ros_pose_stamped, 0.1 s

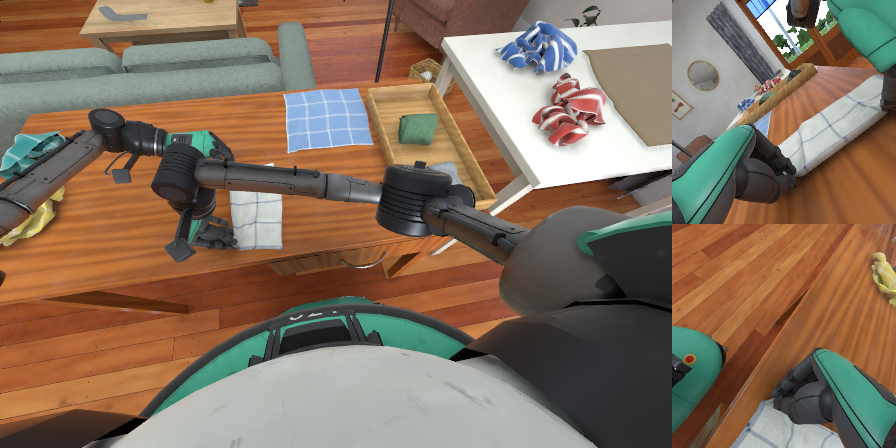R 328 181 799, 0 -38 -92, 0 92 -38, 0, tips 14 42 125, 23 51 126, 3 50 126, -13 47 122, -28 49 109. L 520 184 801, -1 -38 -93, 0 93 -38, 0, tips 16 -38 125, 22 -50 126, 3 -47 125, -12 -47 122, -28 -49 109. Base. Head -10 58. Camera 119 -12 1273, 41 -9 -91, -17 -98 2
right_pose: {position: {x: 0.3283, y: 0.1814, z: 0.7989}, orientation: {x: 0.000, y: -0.981, z: 0.194, w: 0.001}}
right_gripper: {position: 0.0000}
right_thumb: {thumb_x: 0.0145, thumb_y: 0.0423, thumb_z: 0.1246}
right_index: {index_x: 0.0226, index_y: 0.0512, index_z: 0.1260}
right_middle: {middle_x: 0.0035, middle_y: 0.0499, middle_z: 0.1256}
right_ring: {ring_x: -0.0125, ring_y: 0.0474, ring_z: 0.1221}
right_little: {little_x: -0.0280, little_y: 0.0487, little_z: 0.1095}
left_pose: {position: {x: 0.5201, y: 0.1842, z: 0.8014}, orientation: {x: 0.001, y: -0.981, z: 0.193, w: 0.004}}
left_gripper: {position: 0.0000}
left_thumb: {thumb_x: 0.0156, thumb_y: -0.0380, thumb_z: 0.1254}
left_index: {index_x: 0.0219, index_y: -0.0502, index_z: 0.1256}
left_middle: {middle_x: 0.0033, middle_y: -0.0466, middle_z: 0.1251}
left_ring: {ring_x: -0.0124, ring_y: -0.0470, ring_z: 0.1219}
left_little: {little_x: -0.0278, little_y: -0.0488, little_z: 0.1090}
base: {forward: 0.0000, left: 0.0000, turn_left: 0.000}
head: {pan: -0.176, tilt: 1.013}

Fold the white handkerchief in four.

right_pose: {position: {x: 0.3284, y: 0.1814, z: 0.7987}, orientation: {x: 0.000, y: -0.982, z: 0.191, w: 0.001}}
right_thumb: {thumb_x: 0.0193, thumb_y: 0.0752, thumb_z: 0.1080}
right_index: {index_x: 0.0184, index_y: 0.0302, index_z: 0.1160}
right_middle: {middle_x: 0.0051, middle_y: 0.0409, middle_z: 0.1204}
right_ring: {ring_x: -0.0125, ring_y: 0.0477, ring_z: 0.1220}
left_pose: {position: {x: 0.5202, y: 0.1842, z: 0.8016}, orientation: {x: 0.001, y: -0.982, z: 0.191, w: 0.003}}
left_thumb: {thumb_x: 0.0189, thumb_y: -0.0741, thumb_z: 0.1070}
left_index: {index_x: 0.0190, index_y: -0.0310, index_z: 0.1165}
left_middle: {middle_x: 0.0048, middle_y: -0.0379, middle_z: 0.1202}
left_little: {little_x: -0.0276, little_y: -0.0490, little_z: 0.1088}
